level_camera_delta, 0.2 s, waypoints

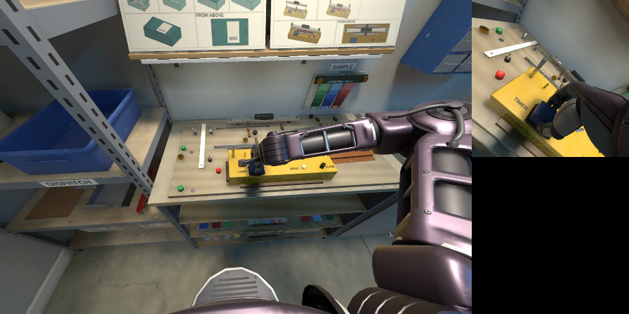R 69 435 343, 0 100 0, -11 0 99, 27, tips 14 18 104, 18 57 106, 3 57 105, -10 56 102, -23 53 92. Base. Camera 544, 0 75 66, 100 0 0

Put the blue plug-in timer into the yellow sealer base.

R502501500500500500504t500497500i500503500m500503500r500504500l500504500 B500500500
